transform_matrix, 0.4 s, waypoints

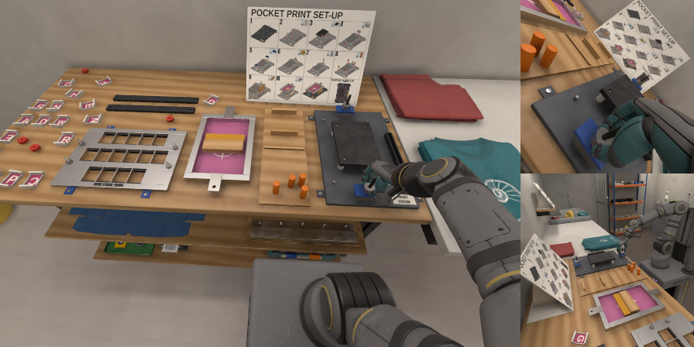R 332 -103 57, 1 0 -100, 99 15 1, 18, tips 12 23 104, 18 54 105, 3 53 105. Base. Head 3 54. Camera 12 162 543, 58 3 -81, 5 -100 0
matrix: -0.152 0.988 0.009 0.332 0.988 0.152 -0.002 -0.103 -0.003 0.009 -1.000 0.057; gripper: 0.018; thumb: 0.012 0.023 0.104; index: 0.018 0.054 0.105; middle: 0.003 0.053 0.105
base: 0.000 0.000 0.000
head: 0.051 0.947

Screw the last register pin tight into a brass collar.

matrix: -0.145 0.989 0.008 0.331 0.989 0.145 -0.001 -0.103 -0.002 0.008 -1.000 0.057; gripper: 0.022; thumb: 0.011 0.020 0.104; index: 0.018 0.057 0.105; middle: 0.003 0.056 0.105
